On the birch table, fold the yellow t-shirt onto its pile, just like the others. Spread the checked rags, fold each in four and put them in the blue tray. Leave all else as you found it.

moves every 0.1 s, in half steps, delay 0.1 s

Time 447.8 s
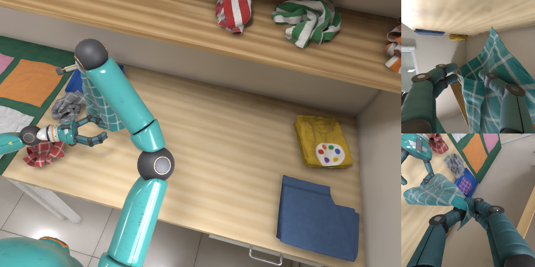C558 R426655406464574557460433562000t500497645i512500646m488503648e483661328 L424720392597509521479499598039t500529645i512473646m488472646e299717347

hold
L501498502
hold
hold
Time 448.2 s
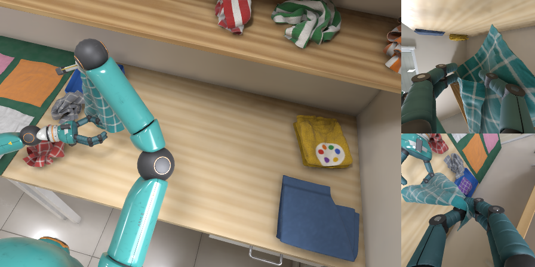C558 R426655406464574557460433562000t500497645i512500646m488503648e483661328 L424720392597509521479499598039t500529645i512473646m488472646e299717347

hold
hold
hold
hold
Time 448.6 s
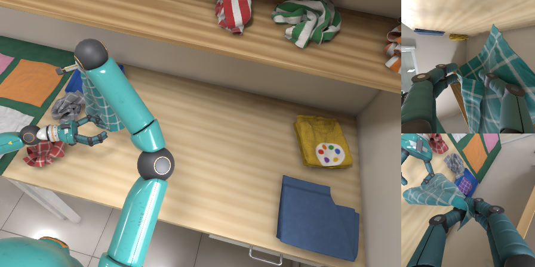C558 R426655406464574557460433562000t500497645i512500646m488503648e483661328 L424720392597509521479499598039t500529645i512473646m488472646e299717347

hold
hold
hold
hold
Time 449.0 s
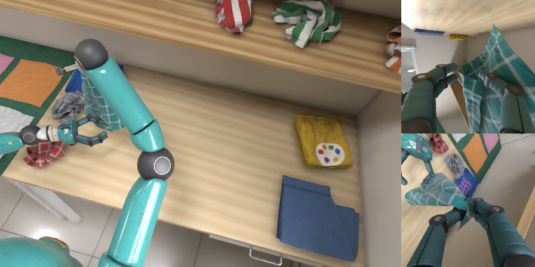C558 R426655406464574557460433562000t500497645i512500646m488503648e483661328 L424720392597509521479499598039t500529645i512473646m488472646e299717347

hold
hold
hold
hold
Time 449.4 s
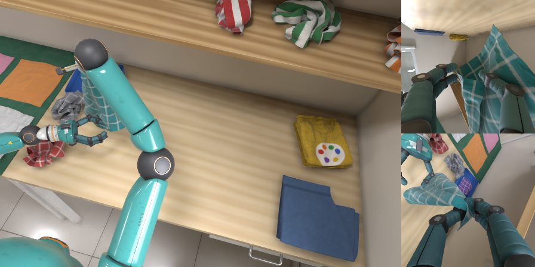C558 R426655406464574557460433562000t500497645i512500646m488503648e483661328 L424720392597509521479499598039t500529645i512473646m488472646e299717347

hold
hold
hold
hold
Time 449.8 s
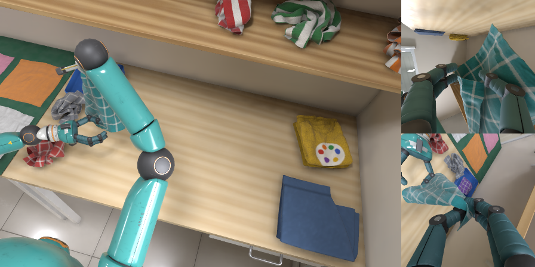C558 R426655406464574557460433562000t500497645i512500646m488503648e483661328 L424720392597509521479499598039t500529645i512473646m488472646e299717347

hold
L500502500500504500500
L502502499500508500500
L504502501500512500500
L506500500500516500500
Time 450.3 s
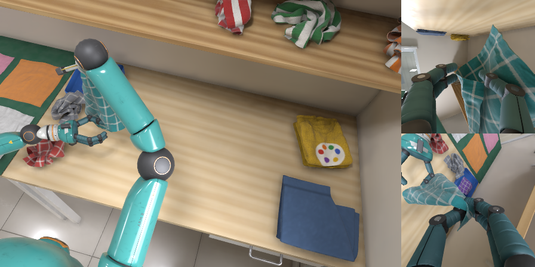C558 R426655406464574557460433562000t500497645i512500646m488503648e483661328 L424720392598509517483499598039t500529645i512473646m488472646e301722346

L506502500497518499500
L504502499499518498500
L506502498500520500500
L506500498500520500500
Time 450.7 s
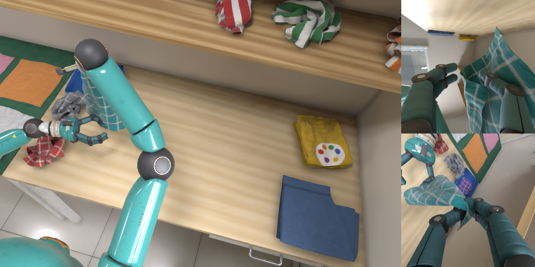C558 R426655406464574557460433562000t500497645i512500646m488503648e483661328 L425720391600509504496500600039t500529645i512473646m488472646e307728347

L506500500500518500500t500496500i500503500m500503500
L506502500500516500500t500501500i500499500m500500501
L506502498500514500500t500497500i500503500m500503500
L504500499500510500500t500501500i500499500m500499500
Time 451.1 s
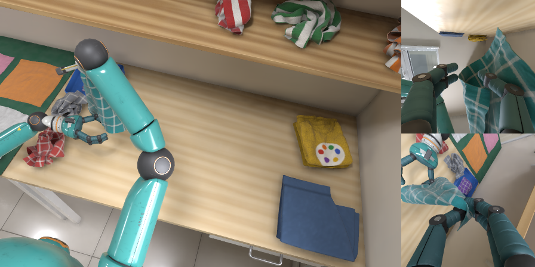C558 R426655406464574557460433562000t500497645i512500646m488503648e483661328 L427721391599509491510500600037t500527645i512473646m488473647e313729349

L502500499500506500500m500500499
Li500499500m500499500
hold
hold
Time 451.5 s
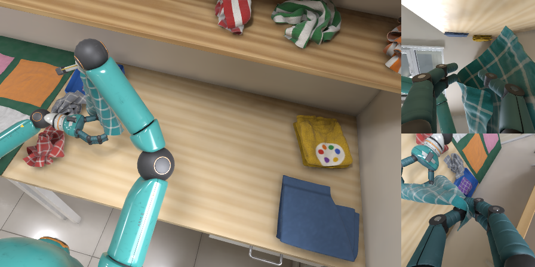C558 R426655406464574557460433562000t500497645i512500646m488503648e483661328 L427721390599509487513500599037t500528645i512473646m488473646e314729349

hold
hold
hold
hold
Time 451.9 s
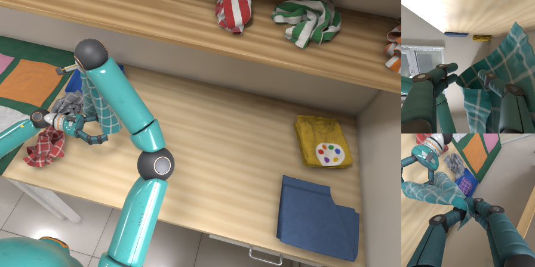C558 R426655406464574557460433562000t500497645i512500646m488503648e483661328 L427721390599509487513500599038t500528645i512473646m488473647e314729349

hold
hold
hold
hold
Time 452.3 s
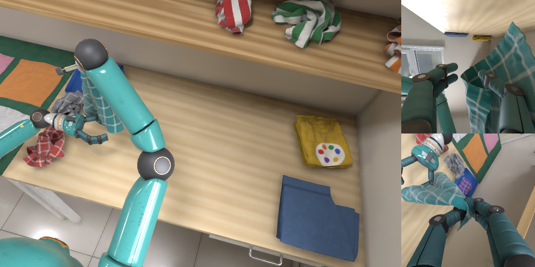C558 R426655406464574557460433562000t500497645i512500646m488503648e483661328 L427721390599509487513500599038t500528645i512473646m488473647e314729349

hold
hold
hold
hold
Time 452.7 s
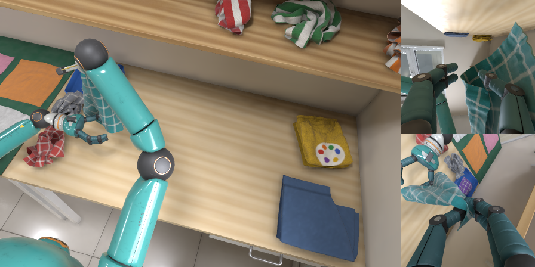C558 R426655406464574557460433562000t500497645i512500646m488503648e483661328 L427721390599509487513500599038t500528645i512473646m488473647e314729349

hold
hold
hold
hold
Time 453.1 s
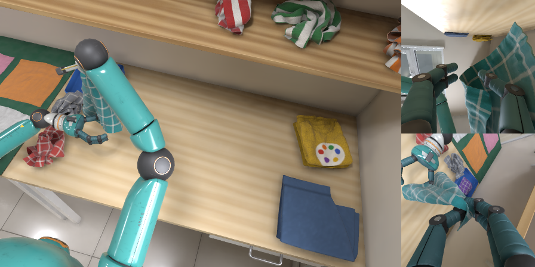C558 R426655406464574557460433562000t500497645i512500646m488503648e483661328 L427721390599509487513500599038t500528645i512473646m488473647e314729349

hold
hold
hold
hold
